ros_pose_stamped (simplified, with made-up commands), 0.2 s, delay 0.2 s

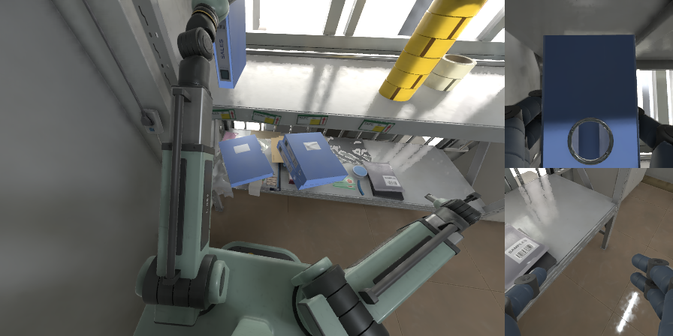R 424 -686 220, 44 -62 -64, -78 -63 7, 96, tips 0 -57 145, 12 56 147, -12 56 147. L 682 197 790, 93 -3 37, 0 -100 -7, 52, tips 0 35 145, 12 -34 147, -12 -33 146. Camera 35 11 830, 61 9 -79, 15 -99 0
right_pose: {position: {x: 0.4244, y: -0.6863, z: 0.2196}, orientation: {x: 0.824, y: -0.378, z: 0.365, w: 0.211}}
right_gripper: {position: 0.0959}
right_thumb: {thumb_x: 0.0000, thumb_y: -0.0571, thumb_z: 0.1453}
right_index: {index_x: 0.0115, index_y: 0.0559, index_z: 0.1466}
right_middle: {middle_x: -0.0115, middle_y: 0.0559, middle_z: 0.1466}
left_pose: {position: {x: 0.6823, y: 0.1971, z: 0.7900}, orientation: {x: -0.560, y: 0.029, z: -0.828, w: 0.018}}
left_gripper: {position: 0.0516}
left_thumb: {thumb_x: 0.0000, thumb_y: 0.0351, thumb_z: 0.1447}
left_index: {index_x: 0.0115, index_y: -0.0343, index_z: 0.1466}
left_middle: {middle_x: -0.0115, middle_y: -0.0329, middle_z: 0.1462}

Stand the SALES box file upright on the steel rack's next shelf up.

right_pose: {position: {x: 0.4242, y: -0.6862, z: 0.2198}, orientation: {x: 0.824, y: -0.378, z: 0.365, w: 0.211}}
right_thumb: {thumb_x: 0.0000, thumb_y: -0.0573, thumb_z: 0.1453}
right_index: {index_x: 0.0115, index_y: 0.0564, index_z: 0.1469}
right_middle: {middle_x: -0.0115, middle_y: 0.0564, middle_z: 0.1469}
left_pose: {position: {x: 0.6852, y: 0.1972, z: 0.7894}, orientation: {x: -0.561, y: 0.027, z: -0.827, w: 0.028}}
left_gripper: {position: 0.0366}
left_thumb: {thumb_x: 0.0000, thumb_y: 0.0037, thumb_z: 0.1340}
left_index: {index_x: 0.0115, index_y: -0.0075, index_z: 0.1393}
left_middle: {middle_x: -0.0115, middle_y: -0.0088, middle_z: 0.1401}
